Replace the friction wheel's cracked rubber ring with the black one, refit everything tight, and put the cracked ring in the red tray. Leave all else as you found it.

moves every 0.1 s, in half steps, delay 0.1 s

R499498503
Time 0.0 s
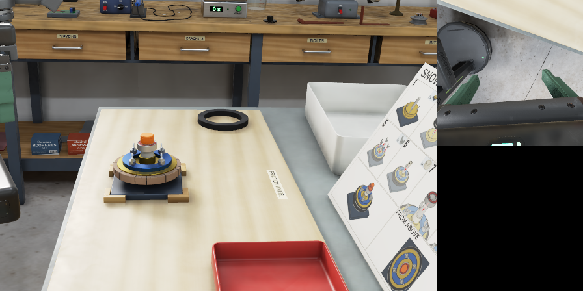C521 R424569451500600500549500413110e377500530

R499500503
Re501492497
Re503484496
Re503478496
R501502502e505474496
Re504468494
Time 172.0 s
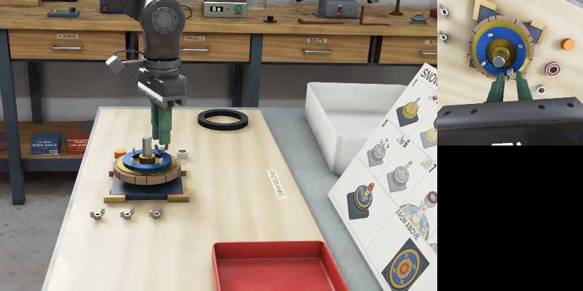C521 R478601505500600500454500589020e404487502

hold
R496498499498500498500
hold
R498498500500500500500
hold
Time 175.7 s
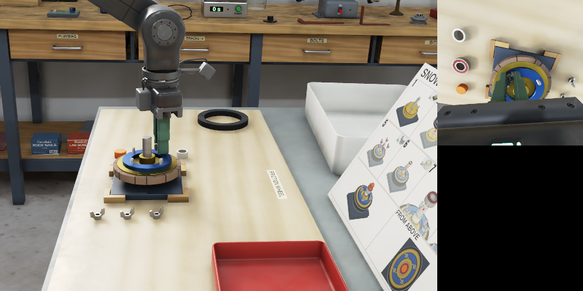C521 R478606505500600500538500408011e406488502

R498498500500396500500
R498498500500396500500
R498498498500396500500
R498498498500394500500
R498498498500394500500
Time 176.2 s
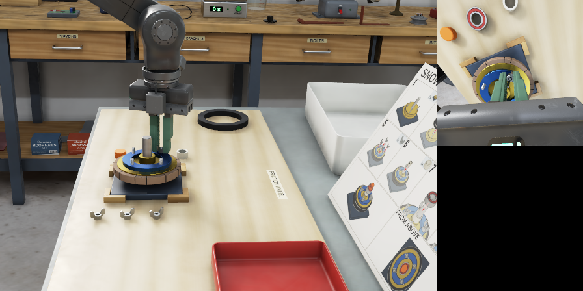C521 R478606505500600500598500481011e407488502

R498496500500396500500
R498496500500396500500
R498496500500396500500
R498496498500396500500
R498496498500396500500
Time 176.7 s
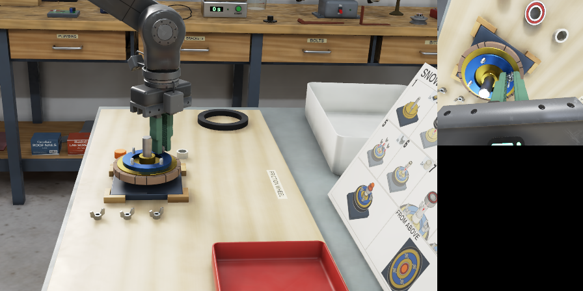C521 R478606505500600500563500578011e406488502

R498496498500394498500
R498496500500402498510
R498496500500440500509
R498496500500478500500
hold
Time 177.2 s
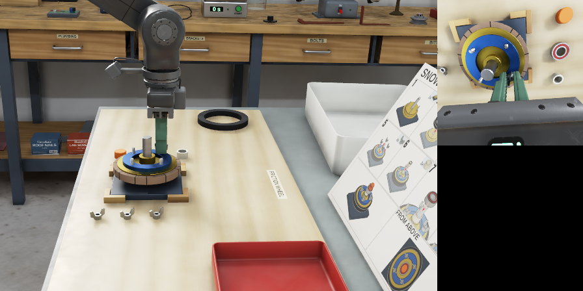C521 R478606505500600500491500600013e406488502

hold
hold
R498498500500502500500
R498480500500508500500
R498464500500520500500
R498472500500552500500
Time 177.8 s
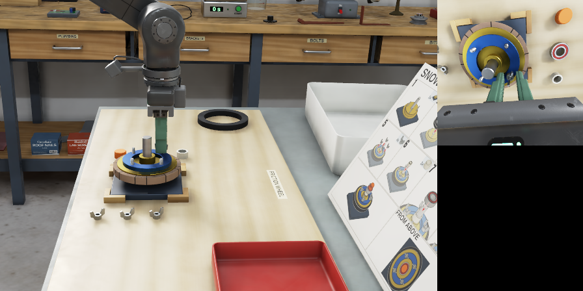C521 R478604505500600500493500600020e405487502

R498490500500584500500
R500498498500598500500
R498500498500600500500
R498500500500600500500
R498498500500600500500
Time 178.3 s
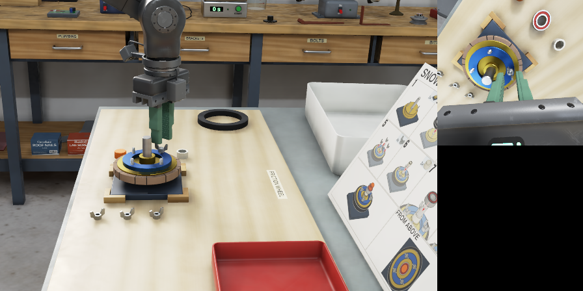C521 R478601505500600500562500579020e404487502

R498498500500602500500
R496498499500602500500
R496498499500600500500
R498498500500600500500
R498500500500600500500
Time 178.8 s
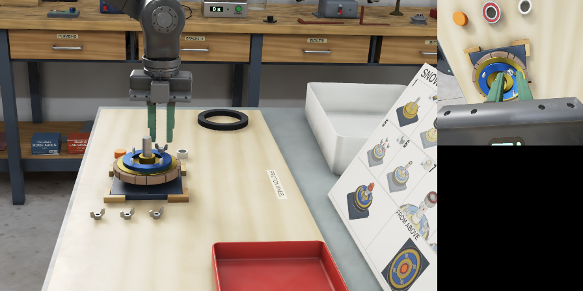C521 R478601505500600500600500495020e404486502

R498500500500600500500
R498498500500600500500
R498498500500600500500
R498498500500600500500
R498498500500600500500
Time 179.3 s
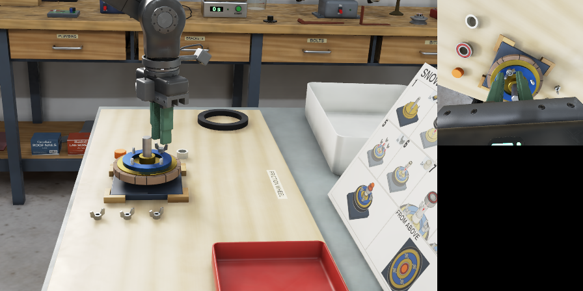C521 R478601505500600500562500422020e404487502

R498498500500600500500
R498498500500600500500
R498500500500602500500
R498500500500594500500
R498498500500558500500
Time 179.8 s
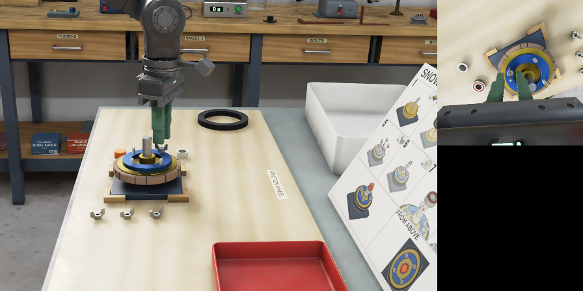C521 R478601505500600500463500407020e404487502

hold
hold
hold
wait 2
R496498499
hold
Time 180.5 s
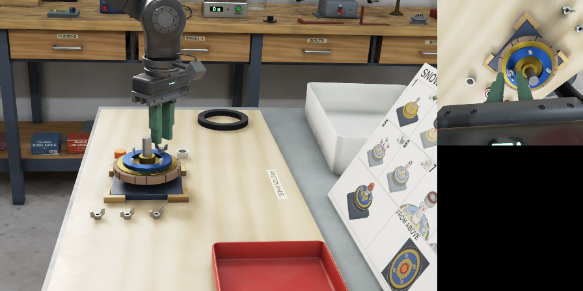C521 R478601505500600500441500419020e404487502

hold
hold
R498514498500504500500
R498528498500506498500
R498526500
R498514500
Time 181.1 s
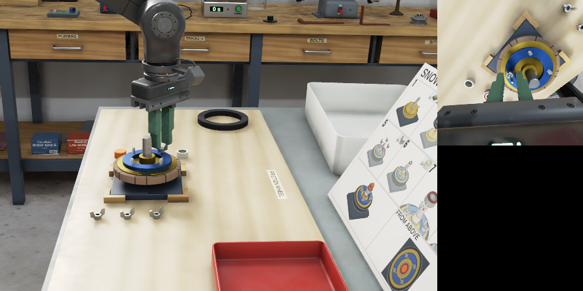C521 R478604505500600500439500421020e405487502

R498506500500500500500
hold
hold
R498498500500500500480
hold
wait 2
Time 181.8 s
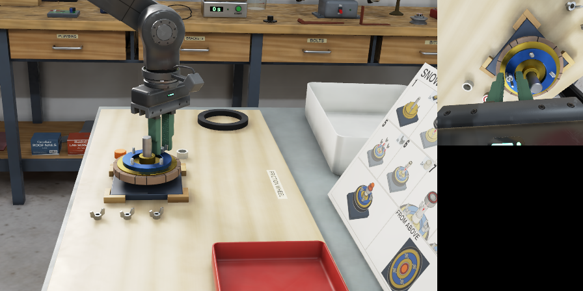C521 R478606505500600500439500421020e406488502

hold
hold
R496498499500492500500
R496498499500456500500
R496498499500418500500
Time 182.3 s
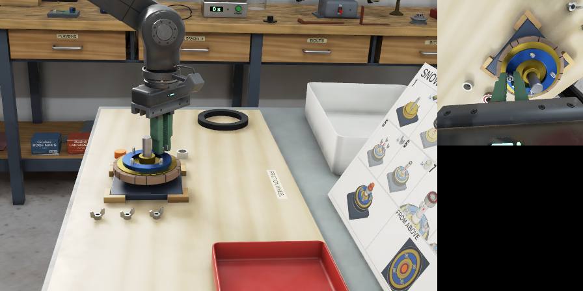C521 R478606505500600500440500420011e406488502

R496498499500400500500
R496498499500398500500
R496498499500396500500
R496498497500396500500
R496498497500396500500
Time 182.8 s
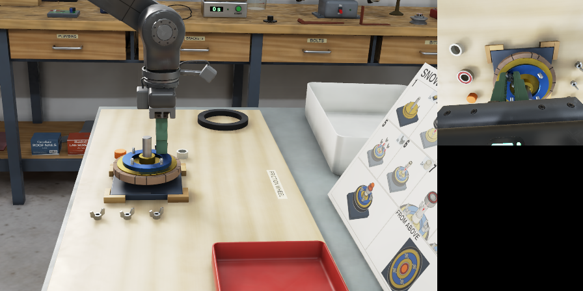C521 R478606505500600500513500401011e406488502

R496498497500396500500
R496498497500396500500
R496498497500396500500
R496498497500396500500
R496498497500396500500
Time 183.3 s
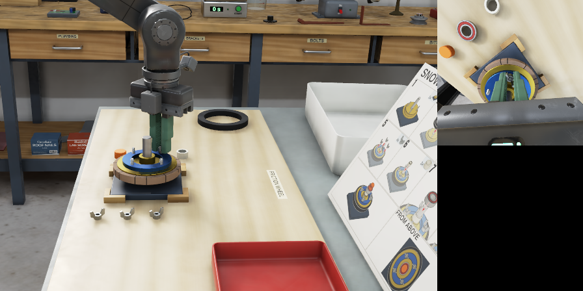C521 R478606505500600500590500455011e406488502

R496498497500394500500
R498498498500394500500
R498498498500396500500
R498498498500396500500
R498498498500396500500
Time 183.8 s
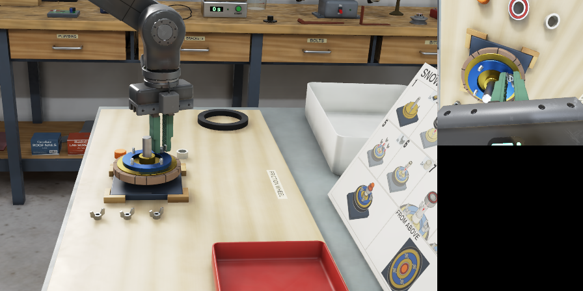C521 R478606505500600500587500549011e406488502

R498498498500396500500
R498498498500396500500
R498498498500404500510
R498498498500440500509
hold
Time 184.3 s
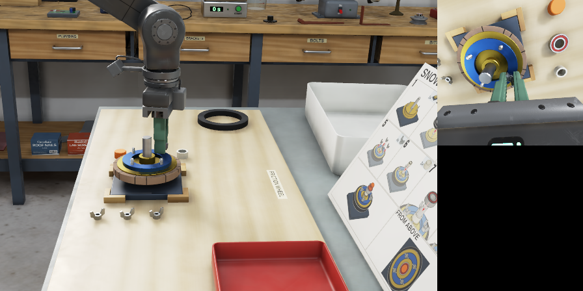C521 R478606505500600500508500600011e406488502

hold
R498498498500500500500
R498498500
R498494500500502498500
R498478500500508498500
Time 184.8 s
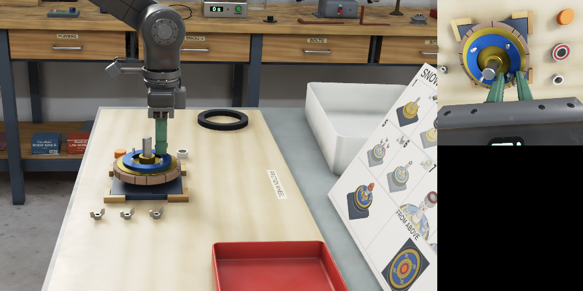C521 R478606505500600500491500600020e406488502

R498464500500520500500
R498472500500554500500
R498490500500586500500
R500500500500600500500
R498500500500602500500
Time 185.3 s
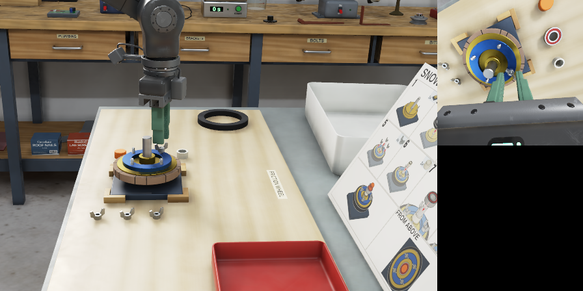C521 R478601505500600500529500596020e403486501

R498498500500604500500
R498498500500604500500
R498498500500604500500
R496500499500604500500
R496498499500602500500
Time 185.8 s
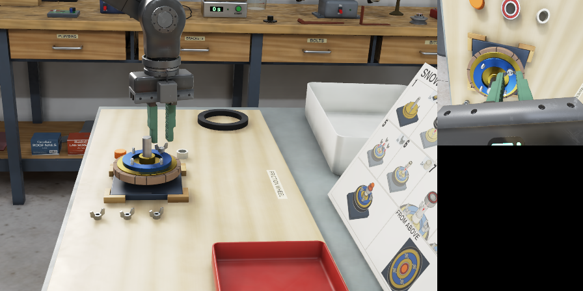C521 R478601505500600500596500529020e404487502

R498498500500602500500
R498498500500604500500
R498500500500604500500
R498498500500602500500
R498498500500602500500
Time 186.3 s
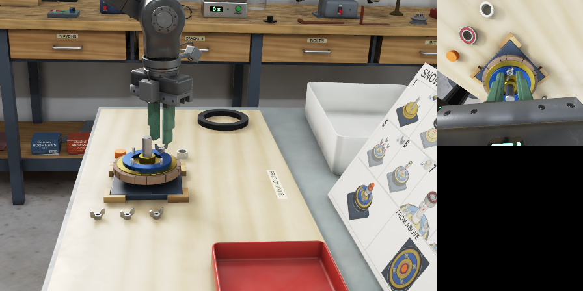C521 R478601505500600500578500437020e404486502

R498498500500604500500
R498500500500604500500
R498500500500602500500
R498498500500602500500
R498498500500604500500
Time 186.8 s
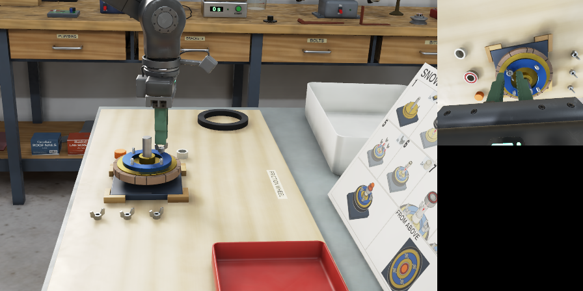C521 R478601505500600500492500400020e404487502

R498498500500604500500
R498498500500604498500
R498498500500602498500
R496498499500602500500
R498498500500604500500
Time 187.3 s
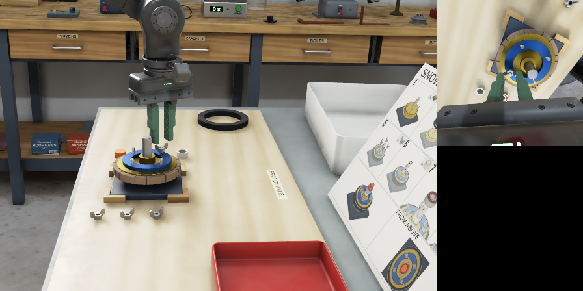C521 R478601505500600500413500451020e403486501

R498500500500604500500
R498500500500602500500
R498498500500602500500
R498498500500604498500
R498498500500604498500
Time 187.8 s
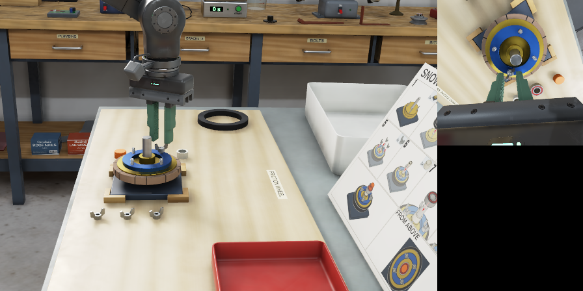C521 R478601505500600500411500545020e404487502

R498498500500596500500
R498498500500560500500
hold
hold
R498498500500500500500
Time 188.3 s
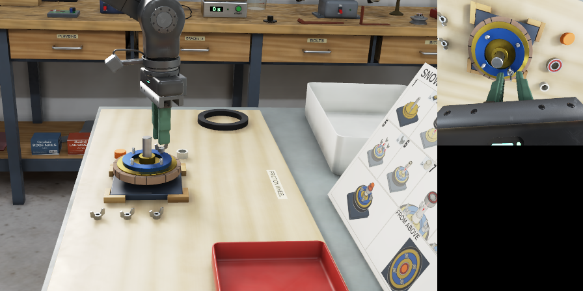C521 R478601505500600500457500590020e403486502

hold
R498502500
R498514500
R498526500
R498524500
R498514500
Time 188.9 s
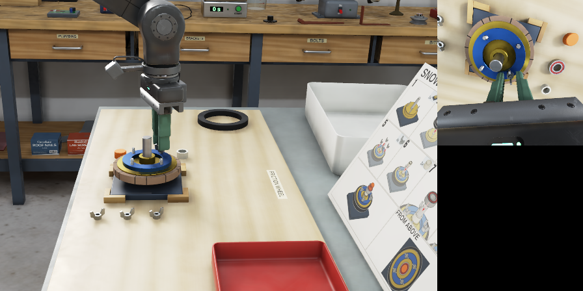C521 R478605505500600500457500590020e405487502

hold
hold
R498498498500500500480
hold
hold
hold
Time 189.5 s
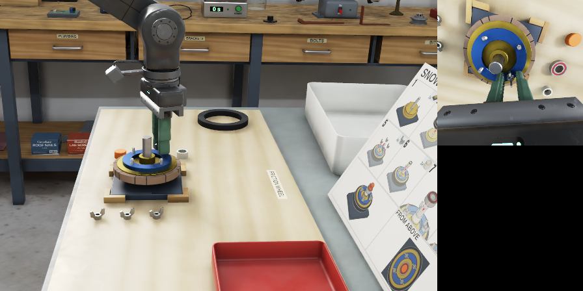C521 R478606505500600500457500590020e406488502

hold
hold
R498498500500492500500
R498498500500456500500
R498498500500416500500
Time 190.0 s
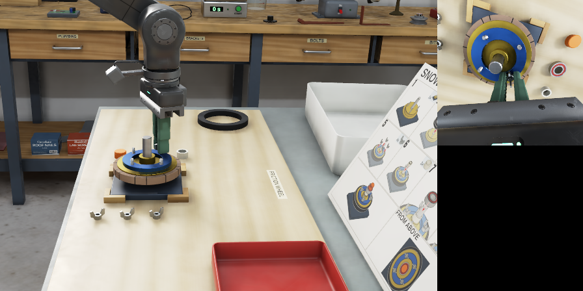C521 R478606505500600500451500587012e406488502

R498498500500398500500
R498498500500396500500
R498498500500396500500
R498498500500394500500
R498498500500394500500
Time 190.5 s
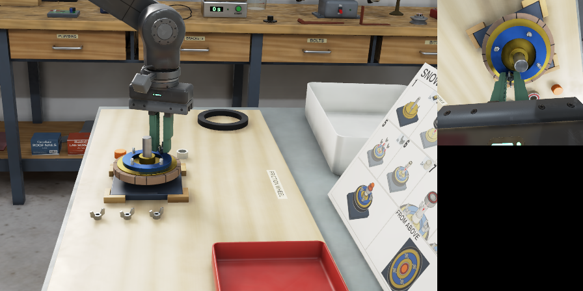C521 R478606505500600500401500511012e406488502

R498498500500394500500
R498498500500394500500
R496498499500396500500
R496498499500396500500
R496496499500394500500
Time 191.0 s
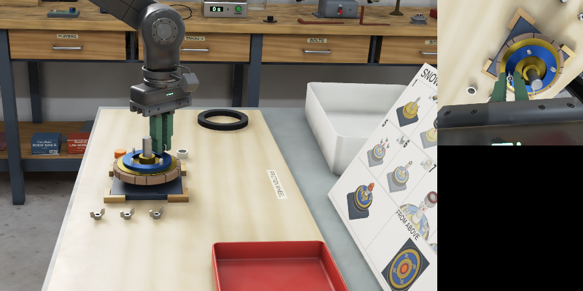C521 R478606505500600500429500429012e406488502

R496496499500394500500
R496496499500394500500
R496496499500394500500
R496496499500396500500
R496496499500396502500
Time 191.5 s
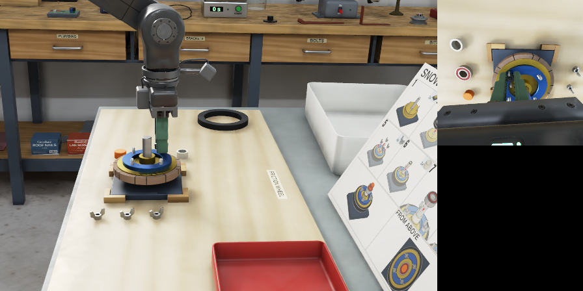C521 R478606505500600500531500405012e406488502

R496496499500394502500
R496496499500394500500
R496496499500394500500
R496496497500394500500
R496496497500396500500
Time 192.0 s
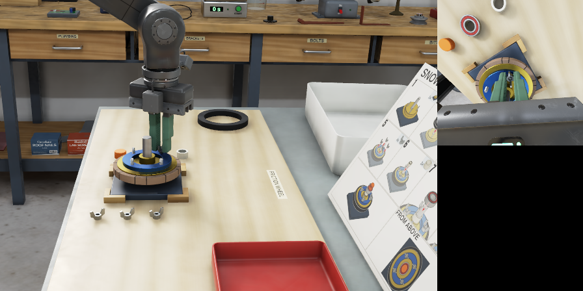C521 R478606505500600500597500475012e406488502

R496496497500396500500
R496496499500402500500
R498496500500438500500
hold
hold
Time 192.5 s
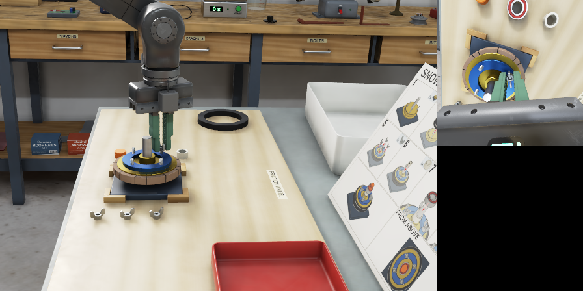C521 R478605505500600500587500549012e406488502

R498498500500500500500
hold
R498486500
R498472498
R498452498
R502440492500508500500
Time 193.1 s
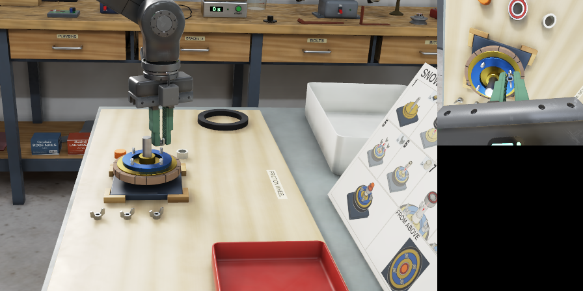C521 R478601505500600500587500549012e404487502

R511448468500538500500
R521466439500568500500
R528484422500584502500
R531494419500590500500
R531500419498592500500
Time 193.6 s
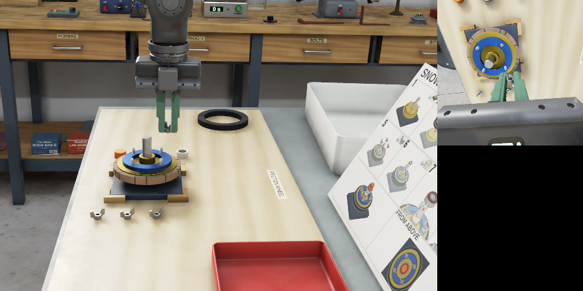C521 R483591491499600500600501498011e403485496

R529500418498592500500
R529510420500590500500
R528526424500586500500
R522556443498564500500
R511582466498540500500
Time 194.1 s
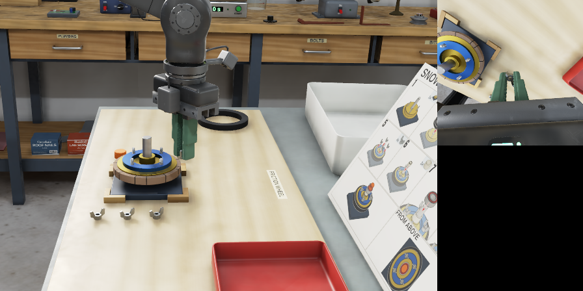C521 R491594472499600501571501429011e412490488

R503592486500518498500
R499588496
R498570500
R498548502498500500500
R498524502
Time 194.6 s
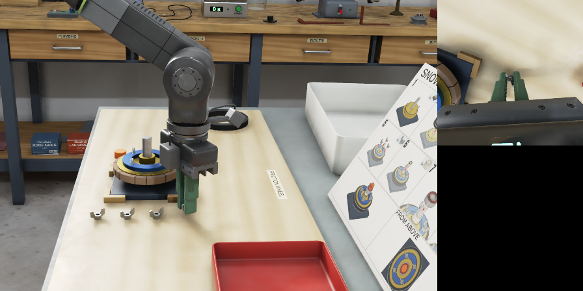C521 R493618467500600500557500418011e424499486

R498508502
hold
hold
R498500500500500500510
R498500500500500500509
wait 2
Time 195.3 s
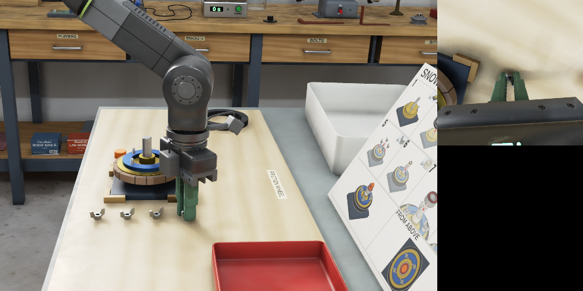C521 R492620467500600500556500417011e425500486

hold
hold
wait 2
R498488502
R498478502
R500474500
